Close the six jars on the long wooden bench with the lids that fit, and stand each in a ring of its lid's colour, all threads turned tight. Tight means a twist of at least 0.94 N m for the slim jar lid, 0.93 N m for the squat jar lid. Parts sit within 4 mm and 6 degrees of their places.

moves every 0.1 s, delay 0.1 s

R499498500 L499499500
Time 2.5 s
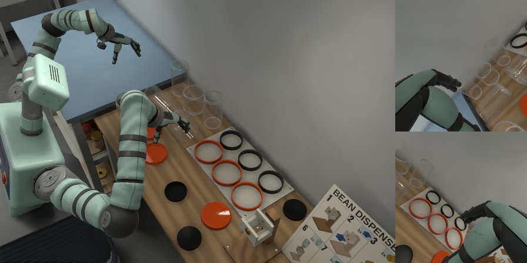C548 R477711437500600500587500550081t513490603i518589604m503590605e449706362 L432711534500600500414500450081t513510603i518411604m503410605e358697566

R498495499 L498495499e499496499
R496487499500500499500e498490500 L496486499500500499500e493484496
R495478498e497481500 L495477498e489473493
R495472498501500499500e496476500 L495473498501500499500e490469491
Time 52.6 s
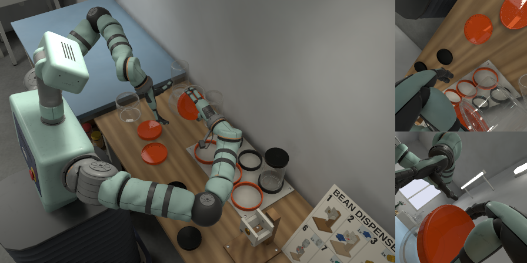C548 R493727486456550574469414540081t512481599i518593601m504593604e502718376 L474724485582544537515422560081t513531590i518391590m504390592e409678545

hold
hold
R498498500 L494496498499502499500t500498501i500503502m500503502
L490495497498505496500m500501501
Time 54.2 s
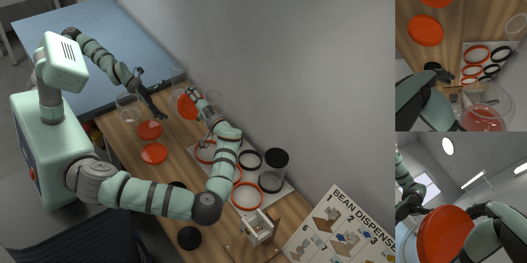C548 R493727486456550574469414540081t513481599i518593601m504593604e502718376 L469735502595480475494412547081t513527593i518394593m504394594e370714568

L508513516512511480500
L508512516512511480500
L508511514513513479500
L508508511514514478500
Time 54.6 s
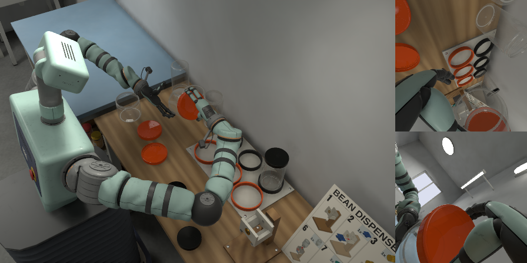C548 R494727486456550574469414540081t513481599i518593601m504593604e502718376 L472741509580461454475409533081t513527593i518394593m504394594e368716568

L508504505514513479500
L507500500513512481500
L506496495509508487500
L505493492504504494500
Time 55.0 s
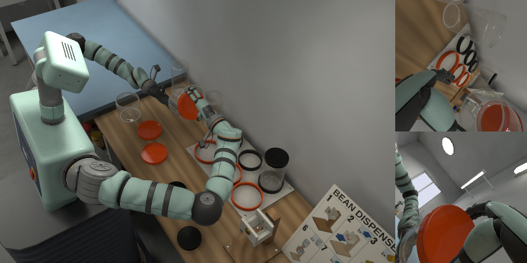C548 R494727486456550574469414540081t513481599i518593601m504593604e502718376 L476744511551452429450416521081t513527593i518394593m504394594e375720567

Rt501533506i498471504 L503494494501501498500
hold
hold
hold
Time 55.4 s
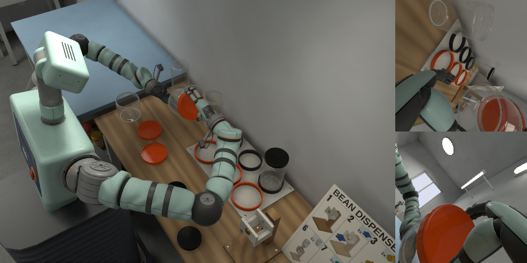C548 R494727486456550574469414540081t514481599i518593601m504593604e502718376 L477742509548451427448417521081t513527593i518394593m504394594e376720567

L501495496
L505492490
L509488484501500500500
L510486480
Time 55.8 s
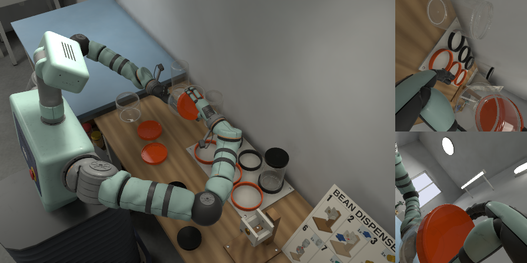C548 R493727486456550574469414540081t514481599i518593601m504592604e502718376 L478741507548451427448417521081t513527593i518394593m504394594e378720566

L508488483
L505492490
L502495495
Rt498534506
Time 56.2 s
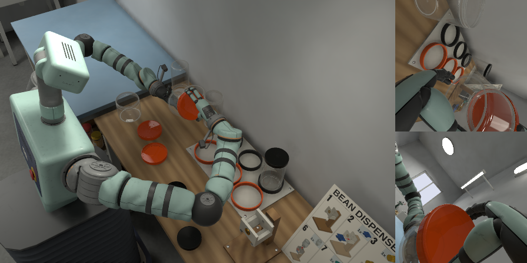C548 R494727486456550574469414540081t514481599i518593601m504592604e502718376 L482737500548452427448417520081t513527593i518394593m504394594e383719565

hold
hold
Lt500495504i500505504m500505504
hold
Li500505504m500505504
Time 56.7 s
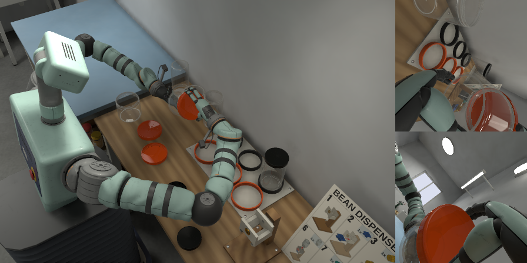C548 R494727486456550574469414540081t514481599i518593601m504593604e502718376 L482736500548452427448417520081t513527594i518395594m504395595e383719565

Li500506504m500505503
Lt500499501i500506504m500505504
Lt500498501i500501501m500505504
Lt500497501m500505503
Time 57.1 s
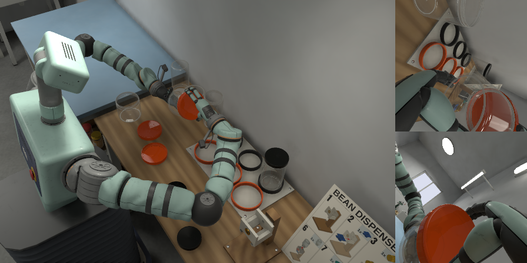C548 R494727486456550574469414540081t514481599i518593601m504593604e502718376 L482736500548452427448417520081t513522597i517401599m504401600e383719565

Lt500496502
Lt500496502m500501500
Lt500497502
Lt500497502
